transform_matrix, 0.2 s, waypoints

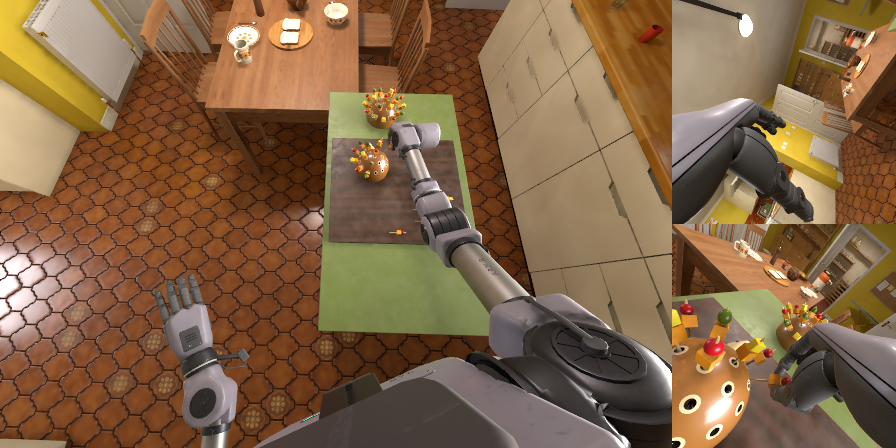R 673 -435 92, 9 0 -100, 99 -12 8, 3, tips 16 33 124, 21 57 125, 5 45 63, -12 43 56, -28 40 51. L 331 315 261, 68 42 -61, -73 29 -62, 96, tips 15 12 123, 26 -105 124, 5 -106 125, -16 -106 122, -40 -102 103. Base. Camera 209 -19 840, 29 -11 -95, -35 -94 0
right matrix: 0.124 0.989 0.086 0.673 0.992 -0.124 0.002 -0.435 0.013 0.085 -0.996 0.092; gripper: 0.003; thumb: 0.016 0.033 0.124; index: 0.021 0.057 0.125; middle: 0.005 0.045 0.063; ring: -0.012 0.043 0.056; little: -0.028 0.040 0.051
left matrix: 0.085 -0.730 0.678 0.331 -0.863 0.286 0.417 0.315 -0.499 -0.620 -0.606 0.261; gripper: 0.096; thumb: 0.015 0.012 0.123; index: 0.026 -0.105 0.124; middle: 0.005 -0.106 0.125; ring: -0.016 -0.106 0.122; little: -0.040 -0.102 0.103
base: 0.000 0.000 0.000

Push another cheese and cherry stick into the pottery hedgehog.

right matrix: 0.123 0.989 0.085 0.671 0.992 -0.124 0.003 -0.430 0.013 0.084 -0.996 0.088; gripper: 0.000; thumb: 0.017 0.048 0.119; index: 0.020 0.042 0.119; little: -0.027 0.039 0.051
left matrix: 0.085 -0.730 0.678 0.331 -0.863 0.287 0.417 0.315 -0.499 -0.620 -0.605 0.260
